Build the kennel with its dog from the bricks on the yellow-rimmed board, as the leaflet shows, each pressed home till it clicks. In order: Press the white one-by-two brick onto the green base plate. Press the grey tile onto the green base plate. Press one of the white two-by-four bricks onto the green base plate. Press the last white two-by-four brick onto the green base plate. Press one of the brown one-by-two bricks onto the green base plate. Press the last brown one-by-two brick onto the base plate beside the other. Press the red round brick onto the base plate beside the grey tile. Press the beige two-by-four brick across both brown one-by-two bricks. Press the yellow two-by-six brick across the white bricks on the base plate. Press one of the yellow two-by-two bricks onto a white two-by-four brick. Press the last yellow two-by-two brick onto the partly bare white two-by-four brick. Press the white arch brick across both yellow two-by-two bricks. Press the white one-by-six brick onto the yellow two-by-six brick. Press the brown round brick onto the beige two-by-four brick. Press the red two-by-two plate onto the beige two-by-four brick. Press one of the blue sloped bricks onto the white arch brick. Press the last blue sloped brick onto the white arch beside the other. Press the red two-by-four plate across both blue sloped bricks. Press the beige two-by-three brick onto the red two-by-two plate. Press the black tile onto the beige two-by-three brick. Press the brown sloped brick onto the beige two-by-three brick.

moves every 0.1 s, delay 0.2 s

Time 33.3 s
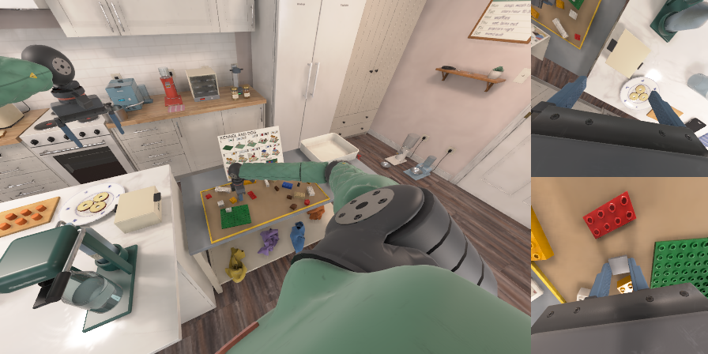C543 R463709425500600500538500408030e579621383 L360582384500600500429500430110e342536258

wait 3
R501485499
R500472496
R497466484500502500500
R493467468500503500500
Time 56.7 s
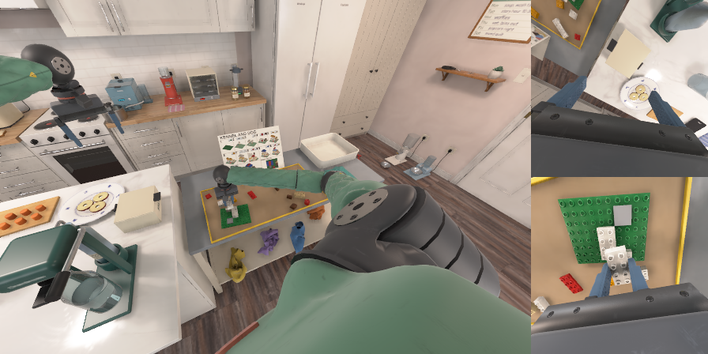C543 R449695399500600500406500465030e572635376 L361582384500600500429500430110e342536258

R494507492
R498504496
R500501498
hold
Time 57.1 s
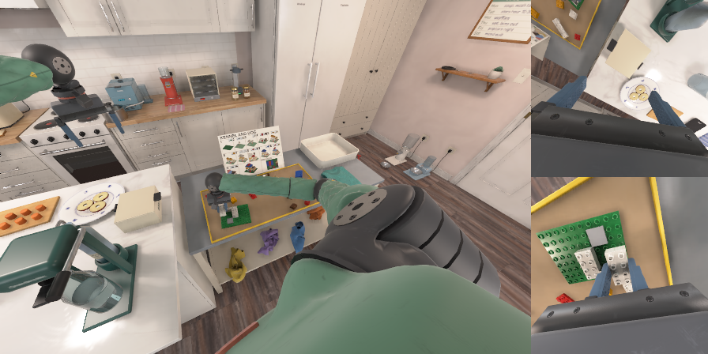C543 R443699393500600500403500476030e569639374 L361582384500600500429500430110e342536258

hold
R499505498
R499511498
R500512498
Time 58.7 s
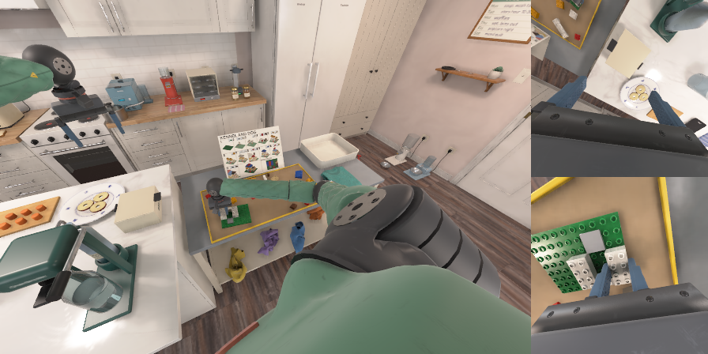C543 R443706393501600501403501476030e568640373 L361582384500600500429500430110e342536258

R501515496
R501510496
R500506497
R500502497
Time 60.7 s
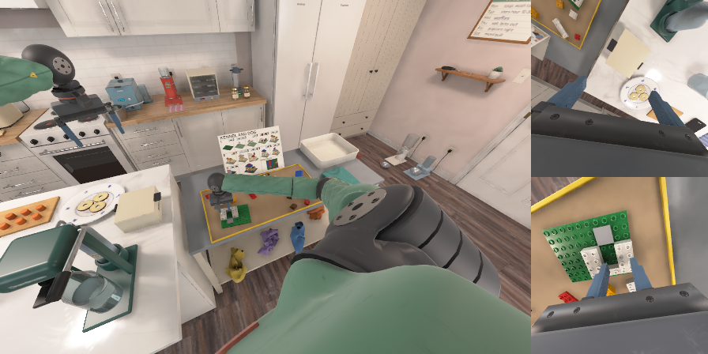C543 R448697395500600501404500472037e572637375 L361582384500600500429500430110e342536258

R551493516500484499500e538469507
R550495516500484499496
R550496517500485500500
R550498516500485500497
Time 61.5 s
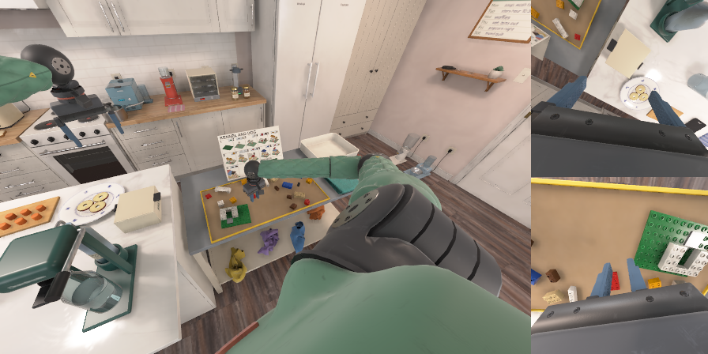C543 R492692410500600500427500432027e611604377 L360582384500600500429500430110e341536258

R550498516500485500500
R550499517500485499500
R550500516500485499500
R549502516500485500500
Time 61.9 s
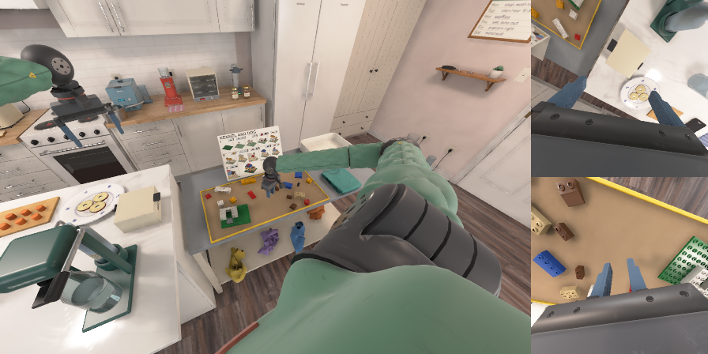C543 R513692418500600500445500417027e623587376 L360582384500600500429500430110e341536258

R546504515500485500500
R541507513500487500500
R528508508500491500500
R519508505500495500500
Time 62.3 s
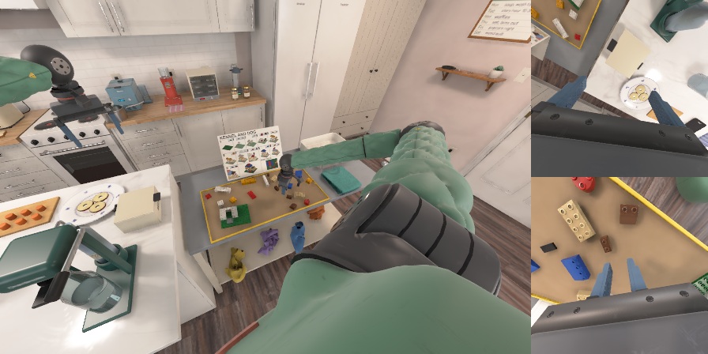C543 R531694424500600500462500408027e628576374 L360582384500600500429500430110e341536258

R508505502
R503503499
R501501498
hold
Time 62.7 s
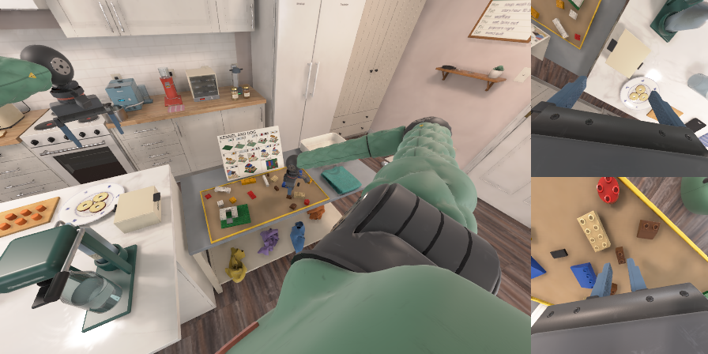C543 R537698426500600500468500405027e630572373 L360582384500600500429500430110e341536258

hold
R500510497
R500522496500501500500
R500525497
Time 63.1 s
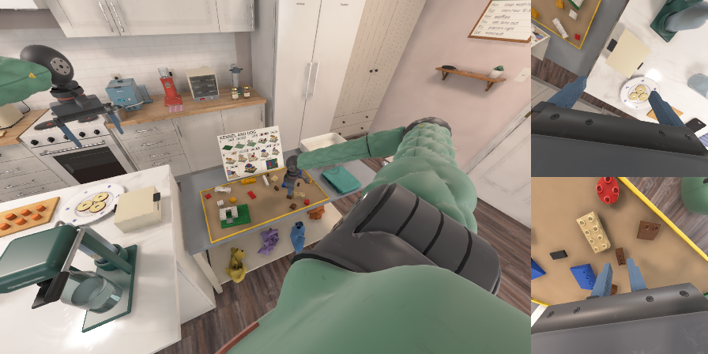C543 R538698426500600500468500405027e630572373 L360582384500600500429500430110e341536258

R500517499
R500508499
R499501498501500500500
R500498498
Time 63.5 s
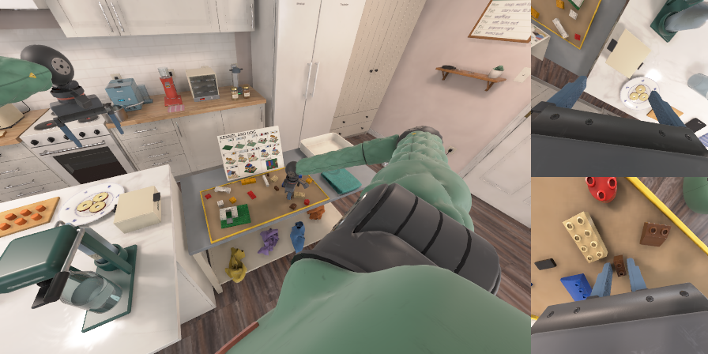C543 R538708426500600499467499406027e628580373 L360582384500600500429500430110e341536257

R500498498501500500473
hold
hold
hold
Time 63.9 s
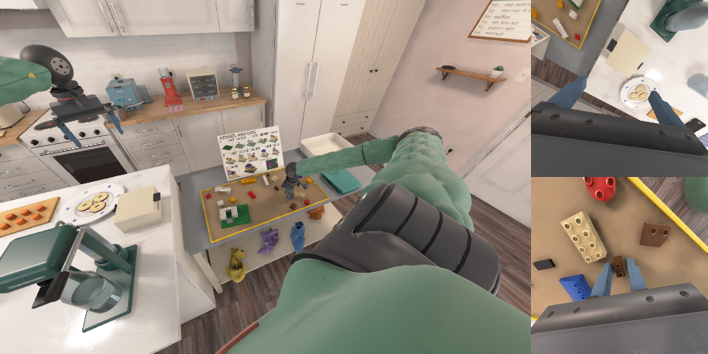C543 R538708426500600500467500406019e628580373 L360582384500600500429500430110e341536258

hold
hold
R500484499
R498471498
R484467493500497500500
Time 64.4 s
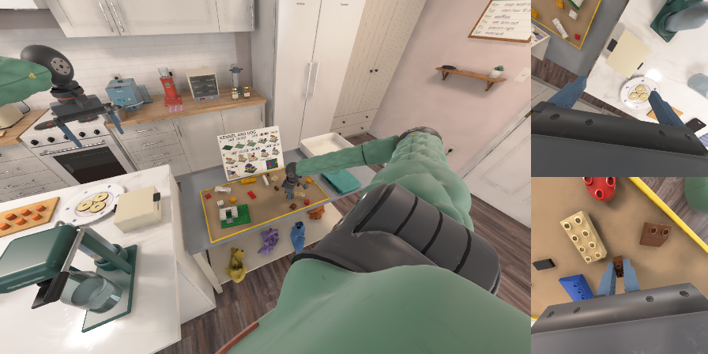C543 R538708425500600500467500406014e628580373 L360582384500600500429500430110e341536258

R468471487499493500500
R456479483500490499500
R450487482500487500500
R449495481500487500500
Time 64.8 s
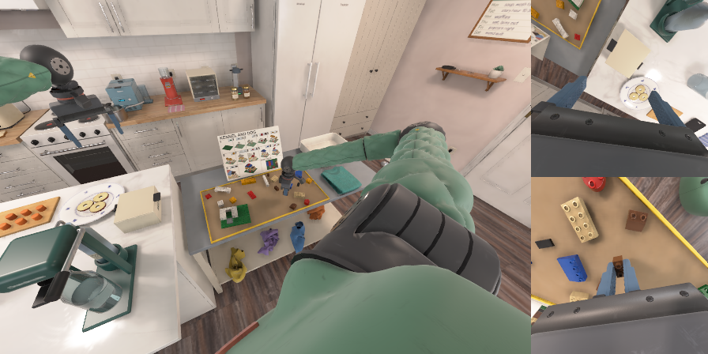C543 R528695423500600500473500404014e629576374 L359582384500600500429500430110e340536258

R450497482500487500500e471543508
R448497480500487500500
R447498480500487500500
R449500480501487500500
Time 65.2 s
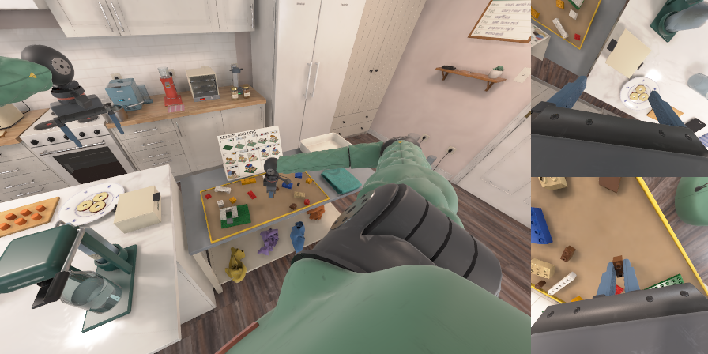C543 R504693414500600500495500400014e617594377 L360582384500600500429500430110e341536258

R449502480501487500500
R453504482500487500500
R458507484500488500500
R469508488500491500500
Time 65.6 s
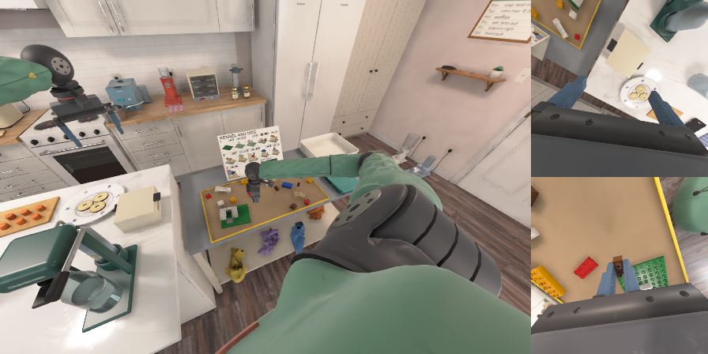C543 R483695406500600500514500401014e603610379 L360582384500600500429500430110e341536258

R482508492500494501500
R492507495
R498504497
R500501498
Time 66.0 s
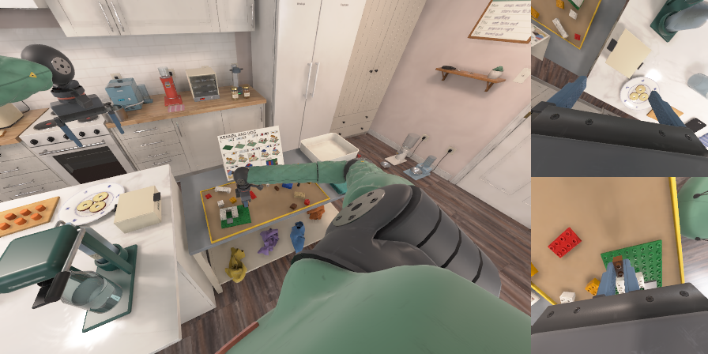C543 R474699403500600500524500403014e596617379 L360582384500600500429500430110e342536258

hold
hold
hold
R500505499
R500511499
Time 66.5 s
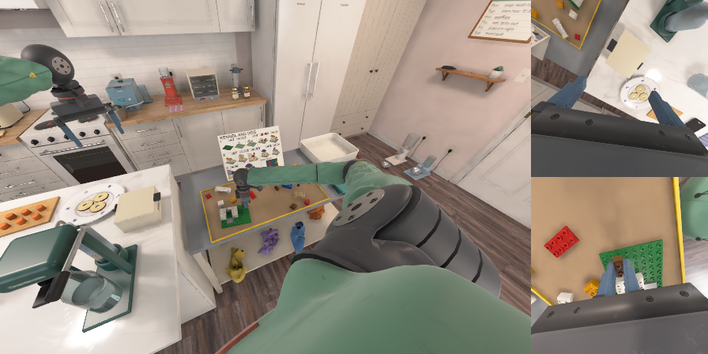C543 R474700403500600500524500403014e596617380 L360582384500600500429500430110e341536258

R501512499
R501509499501499500500
R501506499
R500503499
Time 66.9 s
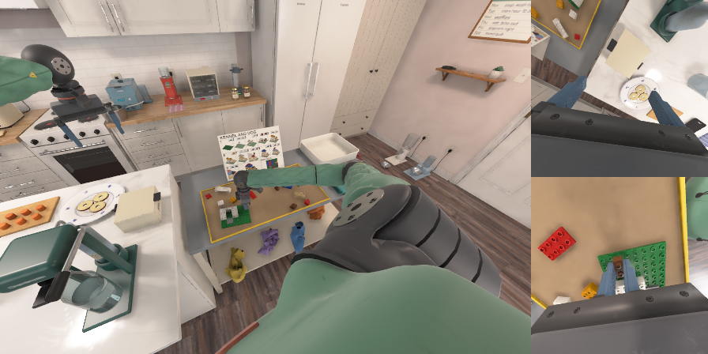C543 R474704403500600500524500403014e595619379 L360582384500600500429500430110e341536258

R499500500
R499500501
R499499499
R499499497
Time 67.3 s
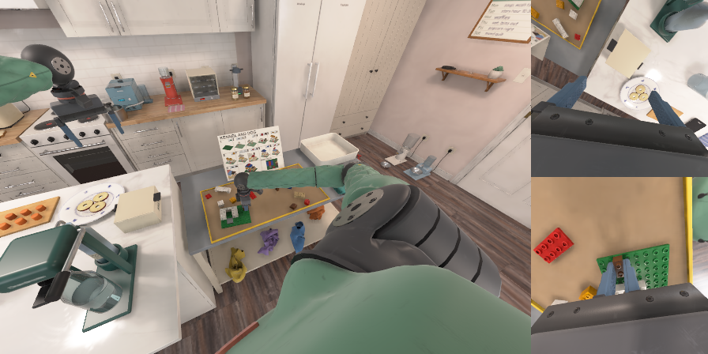C543 R474706403500600500524500403014e594620379 L360582384500600500429500430110e341536258

R501500497
R503500498
R502502498
R501505498
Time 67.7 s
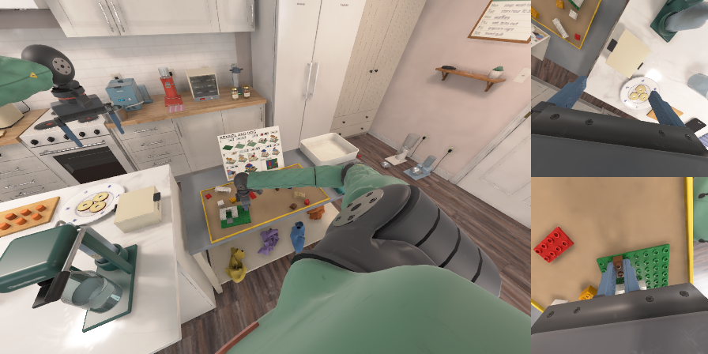C543 R473706403500600501525501403014e594620378 L360582384500600500429500430110e341536258

R500505498
R500505498
R500503498
R501502499
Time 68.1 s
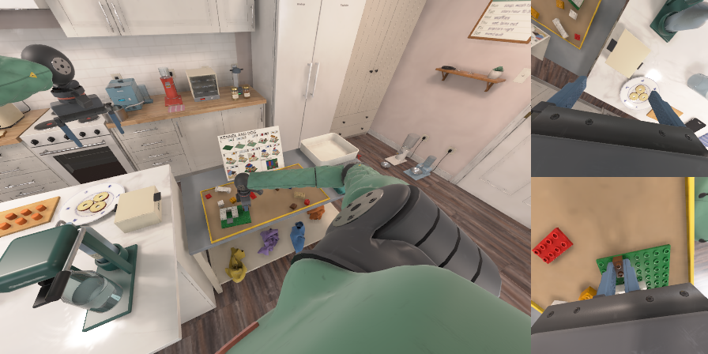C543 R474707403500600501525501403014e594620379 L360582384500600500429500430110e341536258

R500501499
R500500499
hold
hold
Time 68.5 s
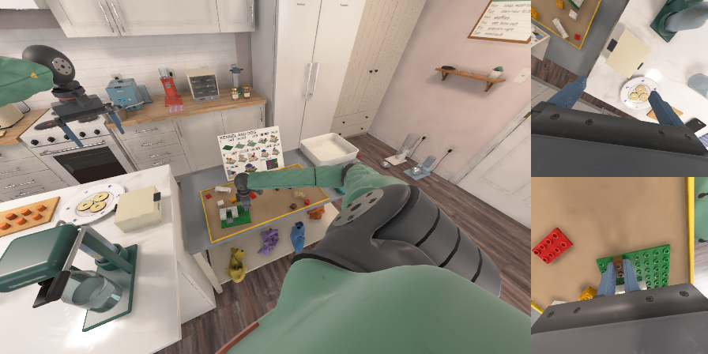C543 R474707403500600500525500403014e594620379 L360582384500600500429500430110e342536259

R500498499
hold
hold
hold
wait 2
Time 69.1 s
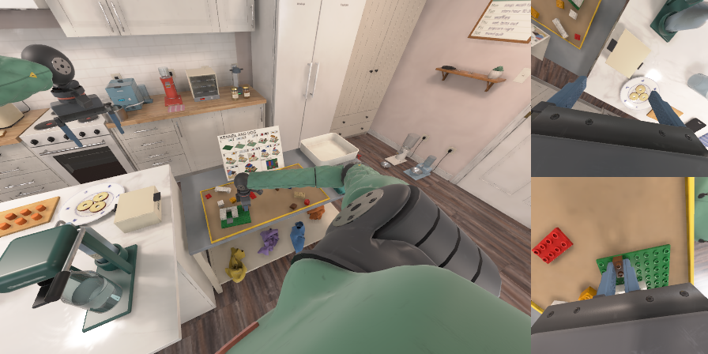C543 R474707403500600500525500403014e594620378 L360582384500600500429500430110e341536258

hold
hold
R500498498500500500510
R500498498500500500507
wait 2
R500495499
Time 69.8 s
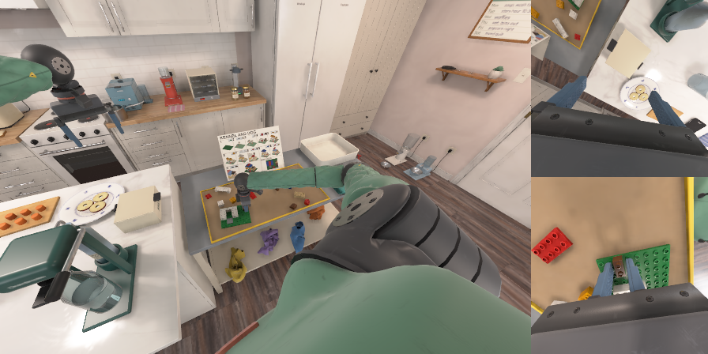C543 R474707403500600500525500403021e594620378 L360582384500600500429500430110e341536258

R501484500500501500500
R504473502500504500500
R513470510500509500500
R521473517500515500503
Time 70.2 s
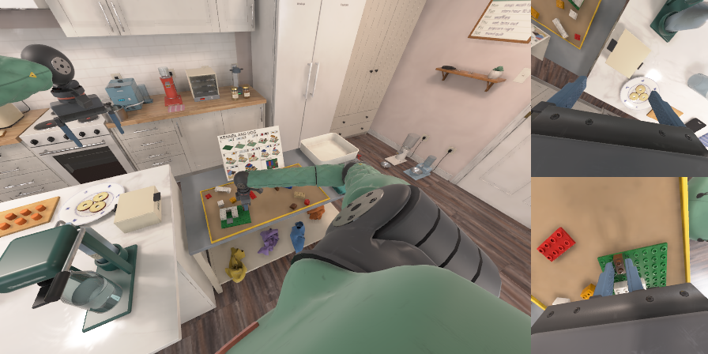C543 R474701403500600500522500402021e596617379 L360582384500600500429500430110e342536258

R525481521500518500500
R527488522500519500500
R527493523500519499500
R527495523500520499500
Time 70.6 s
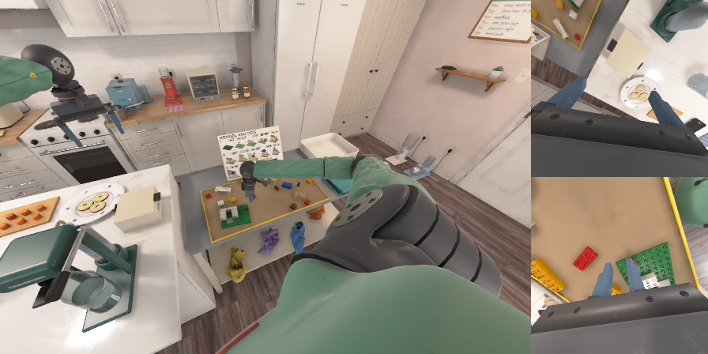C543 R484693412500600500498500400024e604610379 L360582384500600500429500430110e341536258

R526496522500519500500
R528497522500519500503
R526498522500519500500
R527499523501519500500
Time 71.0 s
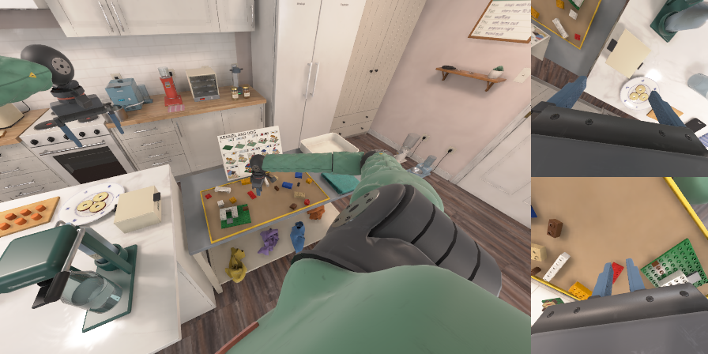C543 R495692422500600500470500405027e610604378 L360582384500600500429500430110e341536258

R527499522501519500500
R527499522500519500500
R527501522500519500500
R525502521500519500500
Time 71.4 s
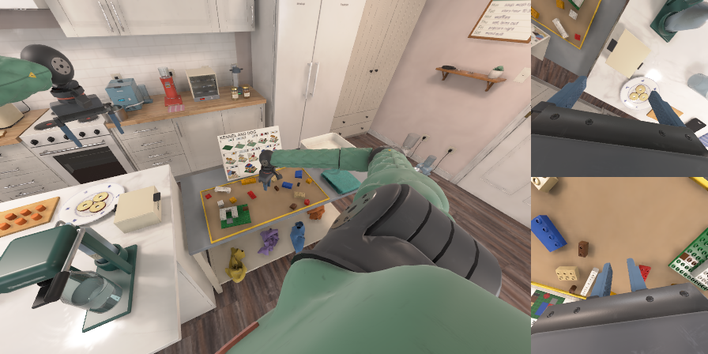C543 R507692432500600500444500417027e615599377 L360582384500600500429500430110e341536258

R524503520500520500500
R520505516501518500500
R516507513501515500500
R512508509500511500500
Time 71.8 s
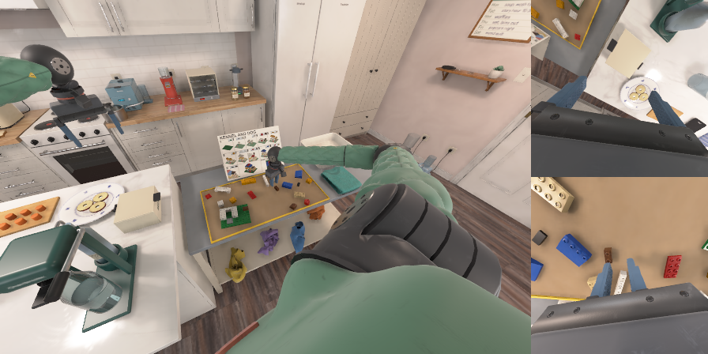C543 R515694440500600499425499434027e617597376 L360582384500600500429500430110e341536258

R507507504500506499500
R502504500
hold
R501498499
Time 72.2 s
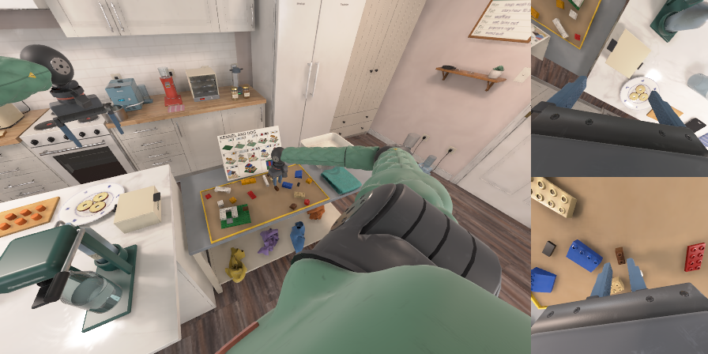C543 R519698444500600499417500444027e618598375 L360582384500600500429500430110e341536257

hold
hold
R500510498500501500500
R499522498500502501500
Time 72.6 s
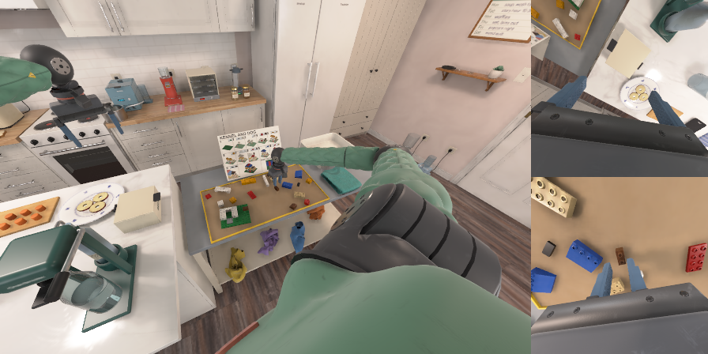C543 R520698444501600500417500444027e617598375 L360582384500600500429500430110e341536257

R499524498
R499518498
R500508498
R500501498
